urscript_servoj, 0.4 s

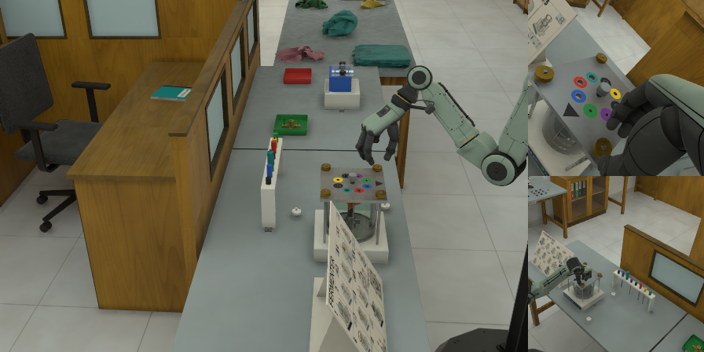R joints 63 8 124 31 -105 -39, 376 -329 262, 0 0 -100, 99 -14 0, 36, tips 20 29 149, 31 84 150, 8 84 150, -13 48 79. Torso joints 757. Base. Camera 1325 1107 1151, -32 -81 -49, -92 39 -3
servoj([1.0938, 0.1321, 2.1634, 0.5368, -1.8408, -0.6875])
rq_move(176)
set_thumb([0.020, 0.029, 0.149])
set_index([0.031, 0.084, 0.150])
set_middle([0.008, 0.084, 0.150])
set_ring([-0.013, 0.048, 0.079])
set_torso([0.757])
set_base([0.000, 0.000, 0.0000])

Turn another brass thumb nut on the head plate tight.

servoj([1.0923, 0.1267, 2.1537, 0.5353, -1.8281, -0.6985])
rq_move(181)
set_thumb([0.020, 0.031, 0.149])
set_index([0.031, 0.082, 0.150])
set_middle([0.008, 0.083, 0.150])
set_ring([-0.013, 0.049, 0.079])
set_base([0.000, 0.000, -0.0003])
